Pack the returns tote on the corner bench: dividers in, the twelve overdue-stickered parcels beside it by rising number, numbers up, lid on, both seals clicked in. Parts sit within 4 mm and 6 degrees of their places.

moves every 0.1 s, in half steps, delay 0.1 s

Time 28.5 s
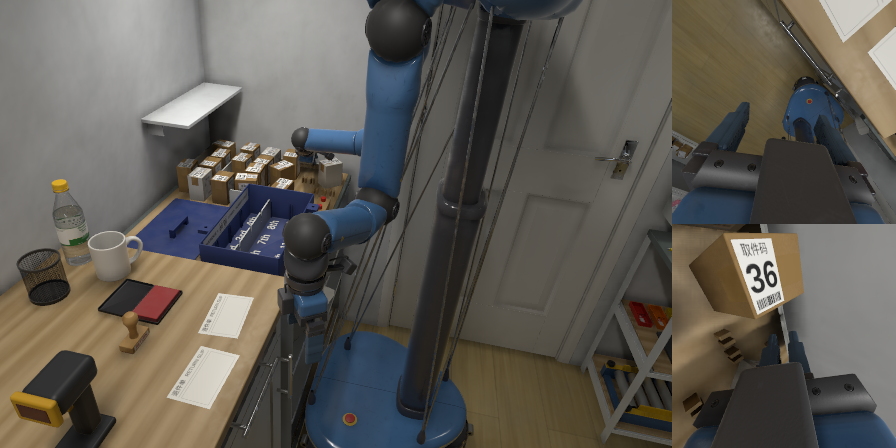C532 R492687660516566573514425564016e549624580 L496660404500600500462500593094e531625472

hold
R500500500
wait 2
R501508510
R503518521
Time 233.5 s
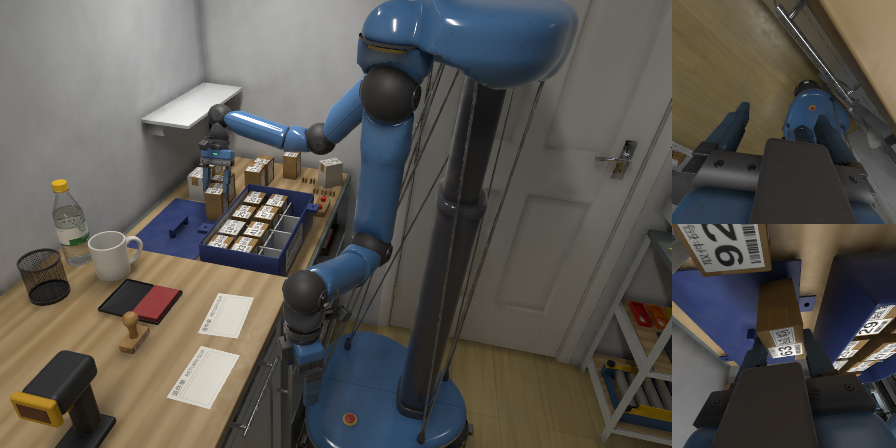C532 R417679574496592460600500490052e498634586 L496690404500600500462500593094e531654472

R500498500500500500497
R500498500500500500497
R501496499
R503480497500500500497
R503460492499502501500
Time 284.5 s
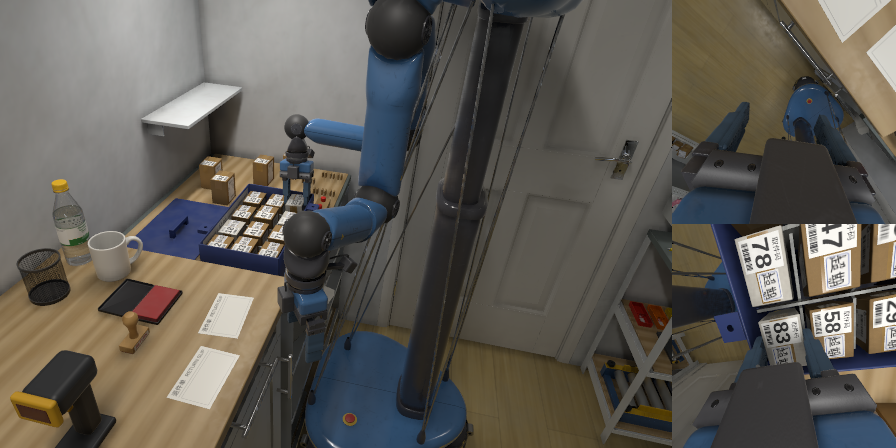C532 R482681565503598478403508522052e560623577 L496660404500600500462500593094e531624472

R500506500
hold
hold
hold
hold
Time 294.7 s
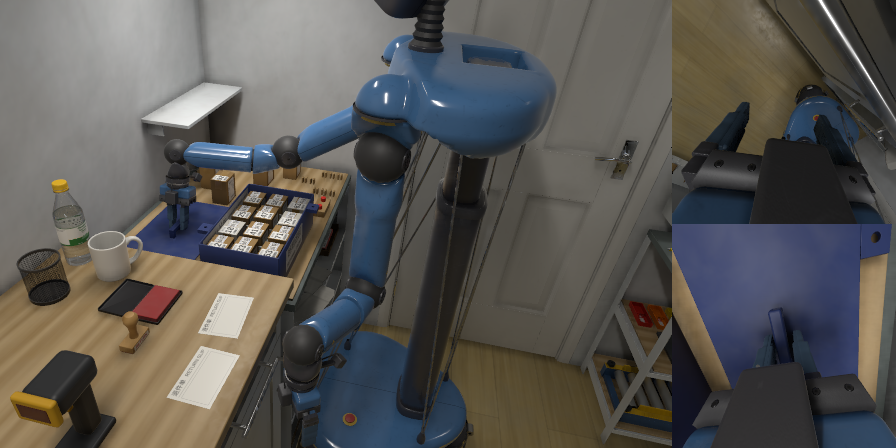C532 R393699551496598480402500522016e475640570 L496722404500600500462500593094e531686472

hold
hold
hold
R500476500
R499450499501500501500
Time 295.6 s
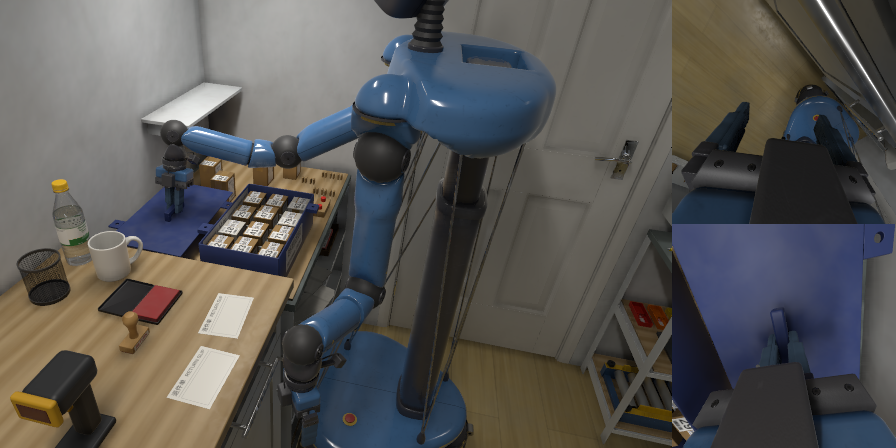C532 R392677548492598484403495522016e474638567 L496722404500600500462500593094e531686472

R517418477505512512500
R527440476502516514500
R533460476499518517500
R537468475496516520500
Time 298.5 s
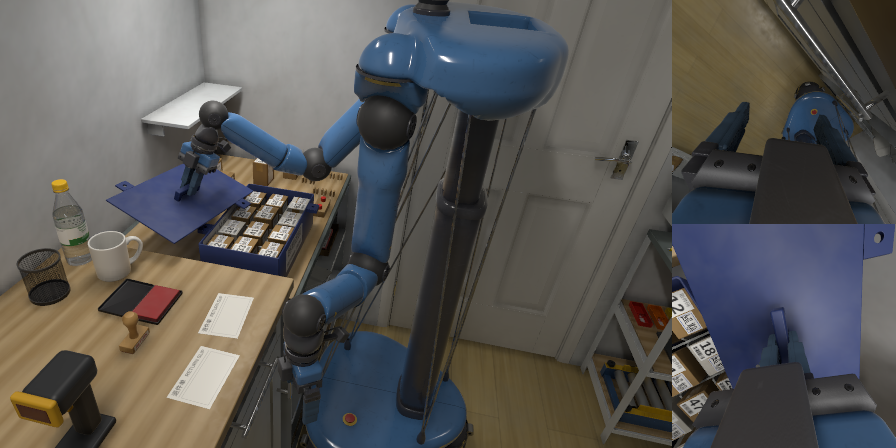C532 R407660538465593487413472541016e496643563 L496701404500600500462500593094e531665472

Re514472504 L500454500e500460500
Re514472504 L501454501e499460499
Re514472504 L503454500e499460499
Re513470502 L501456499e499460499
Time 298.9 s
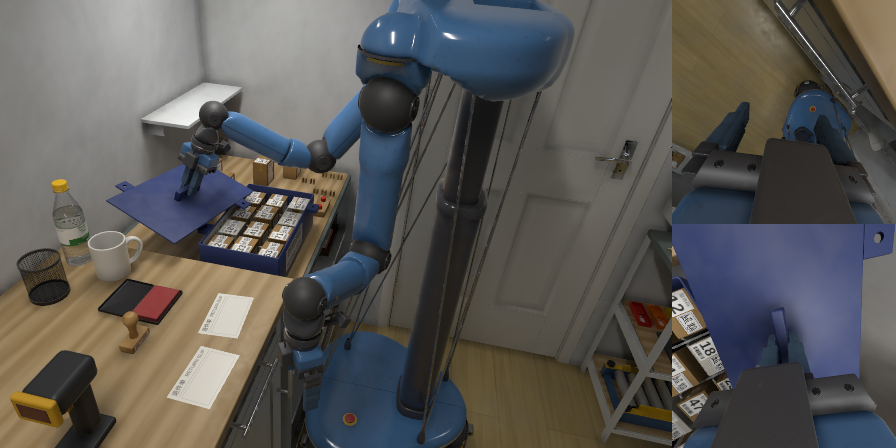C532 R407660538464593487413472541016e499637563 L496691404500600500462500593094e531656471

Re513470502 L500460500e500460500
Re511468503 L500460500e500460500
Re511468503 L501460501e500460500
Re510468502 L501460501e500460500
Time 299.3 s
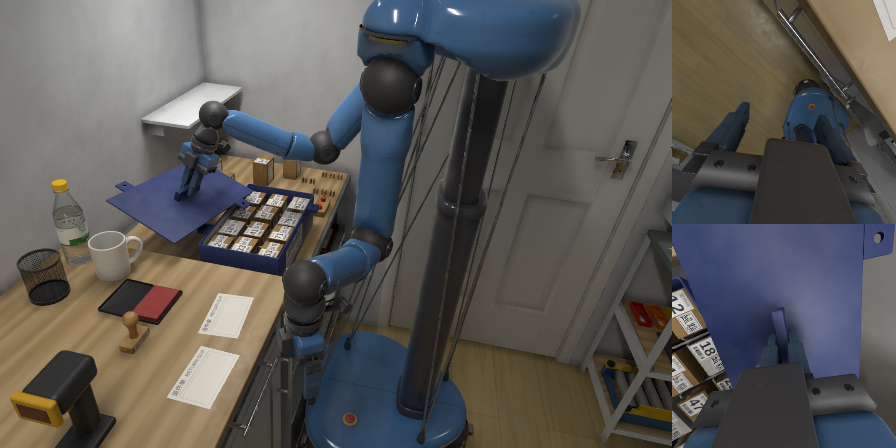C532 R407660538464593487413472541016e501632564 L496683404500600500462500593094e531650471

Re510468502 L501460501e500460500
Re510466502 L500460500e500460500
Re507466502 L500460500e500460500
Re507466502 L501462499e500460500
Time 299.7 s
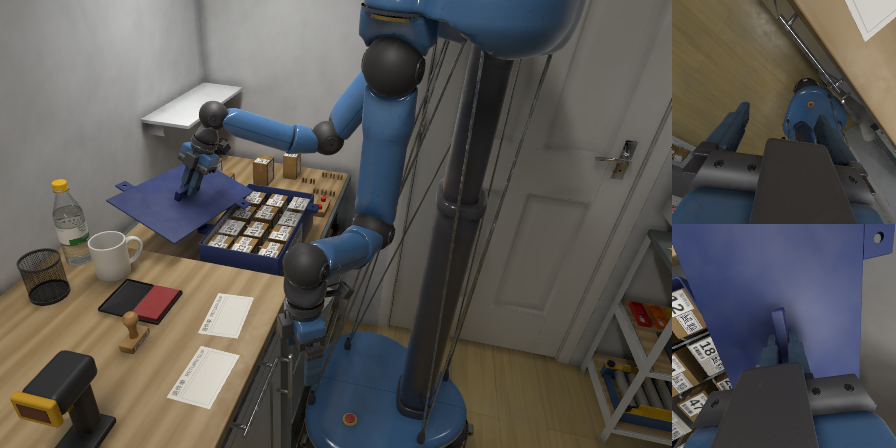C532 R407660538464593487413472541016e503625564 L496674404500600500462500593094e531641471

Re507464502 L501464499e501460501
R503496500e507464502 L500468500e501458501
Re506466500 L501470501e503462503
Re503470500 L500472500e501468501
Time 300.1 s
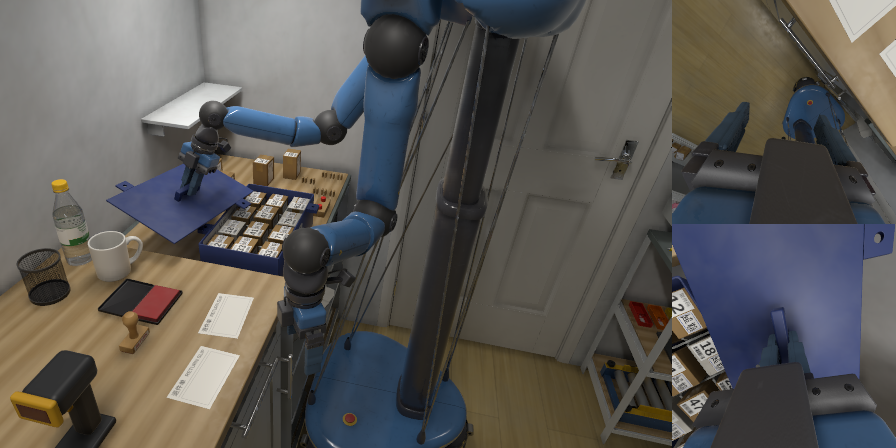C532 R407660538464593487413472541016e505615565 L496666404500600500462500593094e531630472

R500496500e503476500 L500476500e500476500
Re501482501 L500478500e500480500
Re500484500 L501482499e500484500
L501484499e500486500
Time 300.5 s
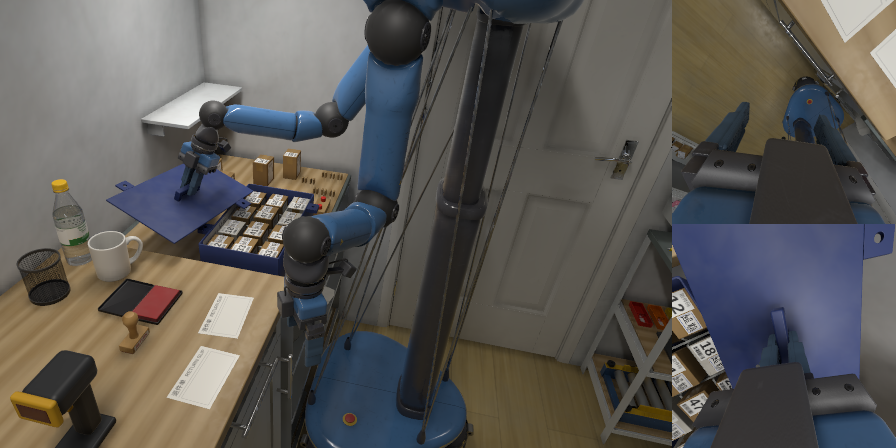C532 R407660538464593487413472541016e505611565 L496662404500600500462500593094e531626472

L500488500e500490500
L500492500e500494500
hold
hold
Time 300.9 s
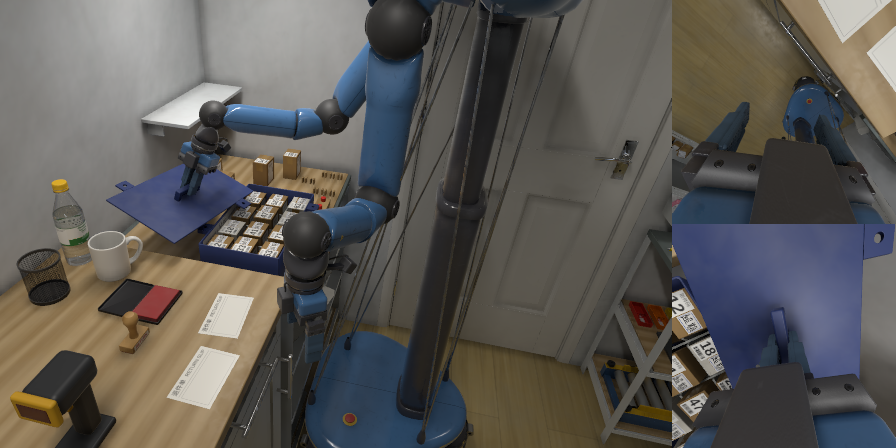C532 R407660538464593487413472541016e505609565 L496660404500600500462500593094e531624472

hold
R521494497
R547496496499498499500
R578500495498492489500 L503498500
R602502495497486479500
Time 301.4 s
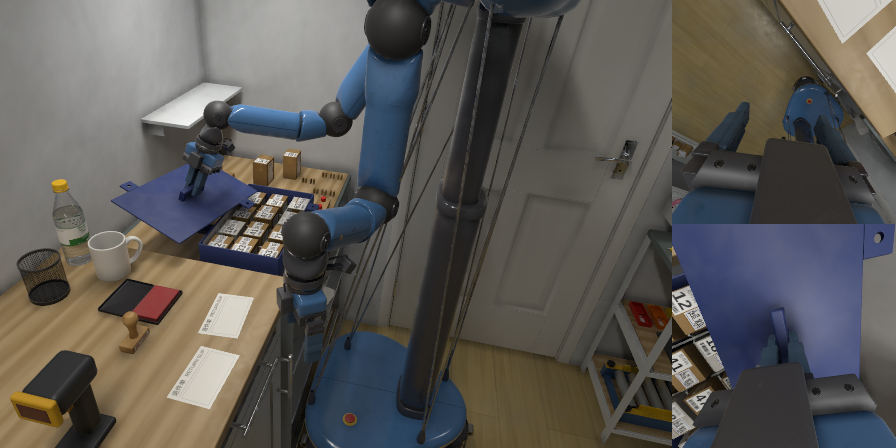C532 R414660537466593486412474540016e512613566 L496660404500600500462500593094e531624472

R616504496497482473500
R623504497497480473500
R619506496497482476500
R611510495497486481500
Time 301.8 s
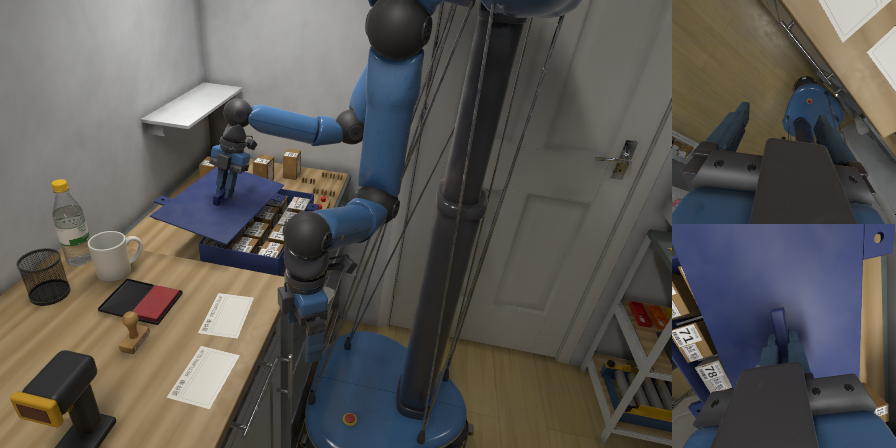C532 R439661537486597481404492528016e525619569 L496660404500600500462500593094e531624472

R588514497499490487500
R564518497
R537520497500498497500
R520518498
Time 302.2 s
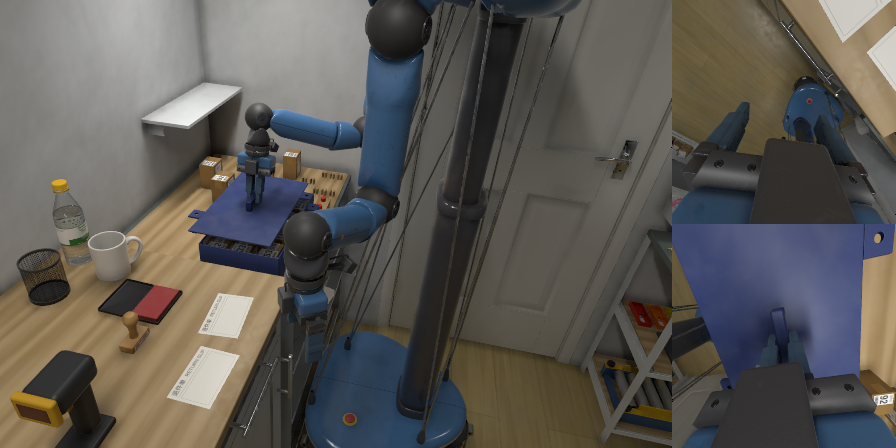C532 R456665536495598480403499522016e535622571 L496660404500600500462500593094e531624472

R508508501
hold
R500498500
hold
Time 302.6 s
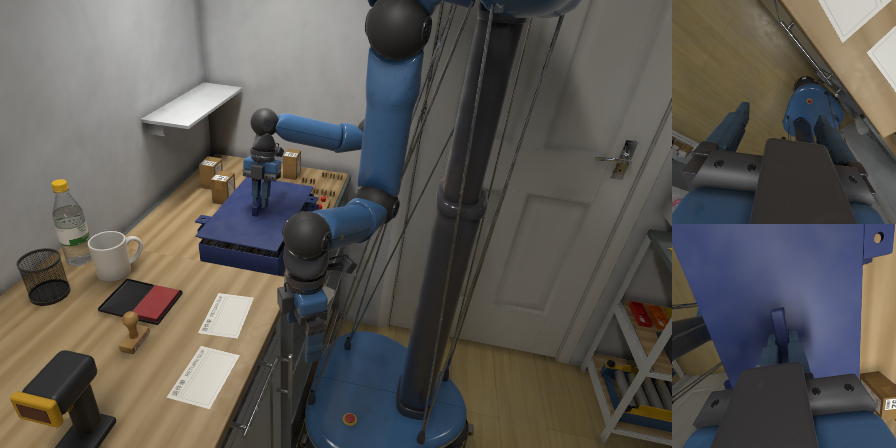C532 R458667536495598480402500522016e536622571 L496660404500600500462500593094e531624472

hold
hold
R504500499496500496500
R507502496492500491500
R506508498
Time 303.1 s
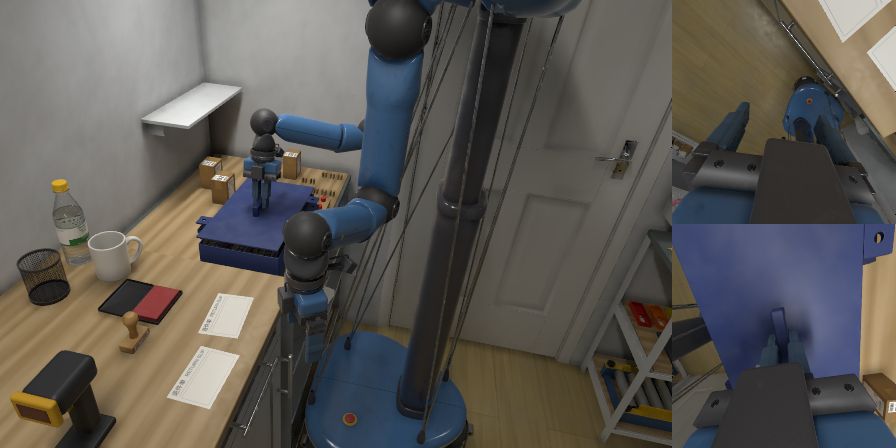C532 R459668535498597477403504522016e535622571 L496660404500600500462500593094e531624472

R503514500
R498512507
R494504511
R495502507501500501500
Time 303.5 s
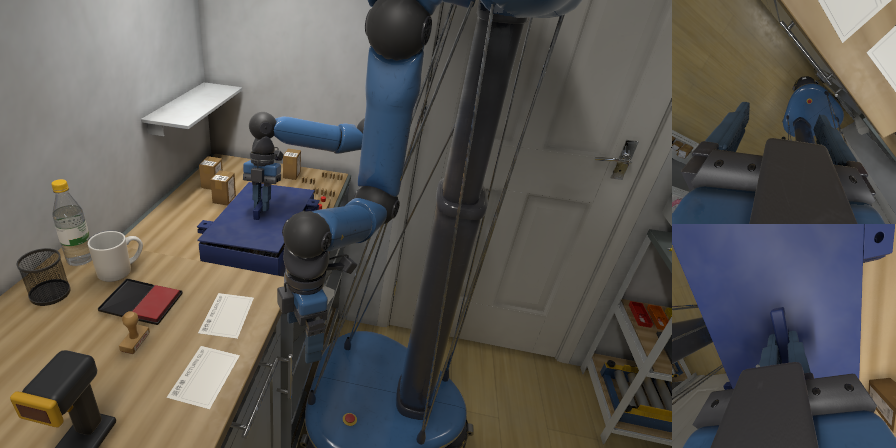C532 R458670536499597477403504522016e536622572 L496660404500600500462500593094e531624472

R500506503503500503500
R500510503504500504500
R500512500504500504500
R500508500
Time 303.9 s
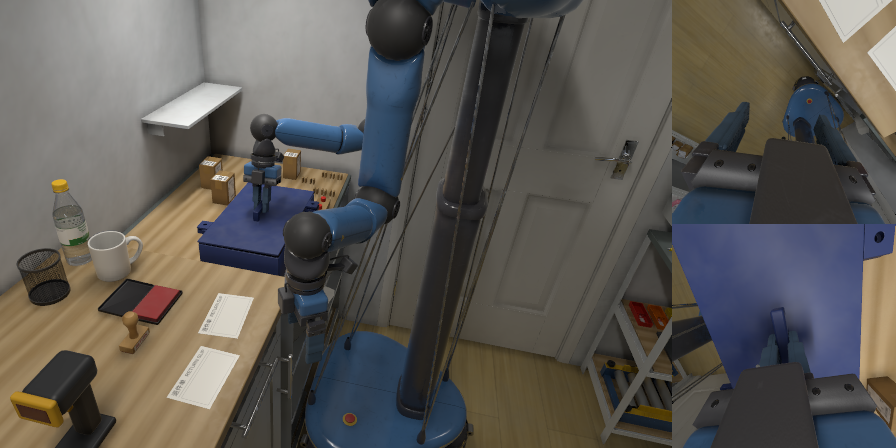C532 R458672536496598479402501522016e536622572 L496660403500600500462500593094e531624472

R500504497
hold
hold
hold
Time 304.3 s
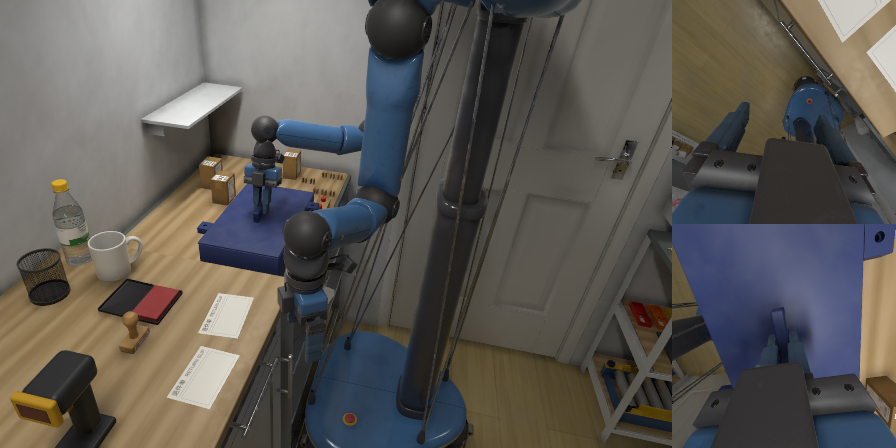C532 R458672536496598480402501522016e537622572 L496660404500600500462500593094e531624472

R501502499500500500510
hold
hold
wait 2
R500502500
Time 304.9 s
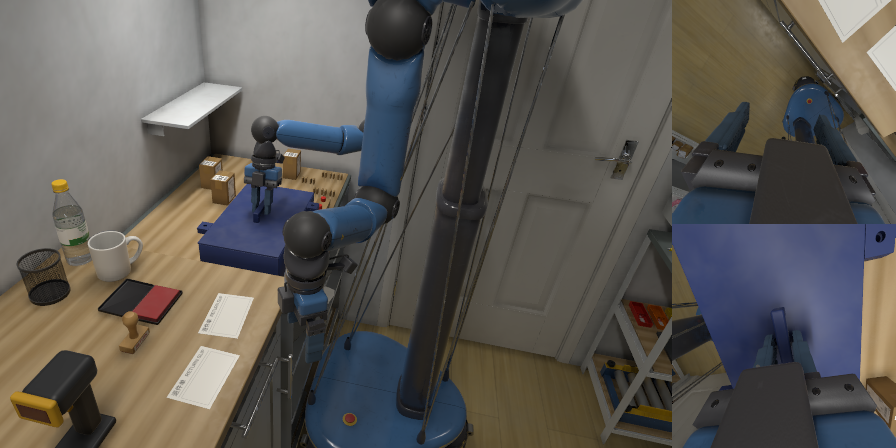C532 R459673536496598480402501522026e537622572 L496660404500600500462500593094e531624472

R500496500
R500480500
R500464500
R503456503
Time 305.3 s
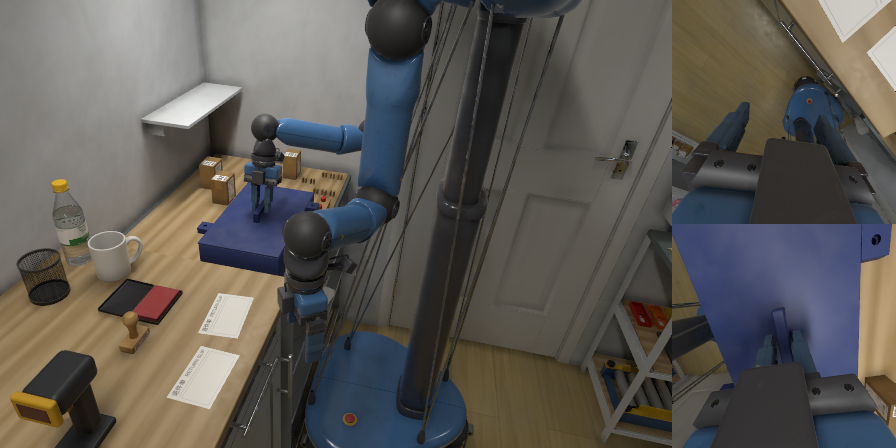C532 R459669536496598480402500522026e537622571 L496660404500600500462500593094e531624472

R505458506500498500504
R514466519503496500500
R526478538504492499500
R544494562506486500500
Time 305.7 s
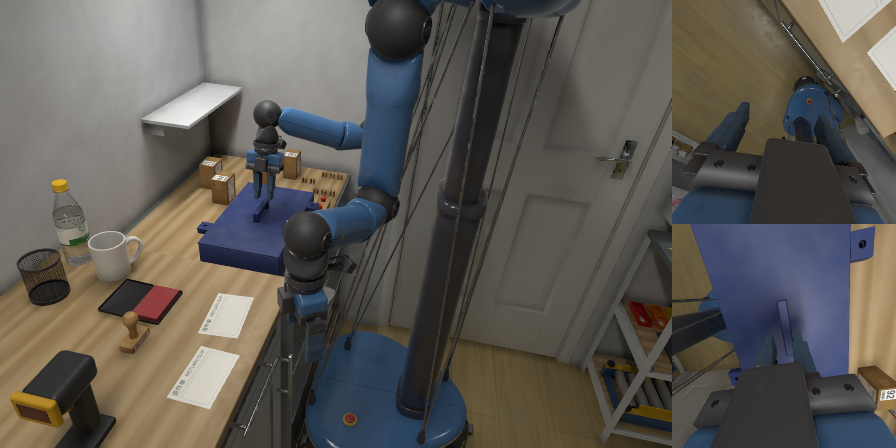C532 R462661540497598481402500519030e539622573 L496660404500600500462500593094e531624472

R560510583508480503500
R569520593510478502500
R571526595511476501500
R569526596513472502500
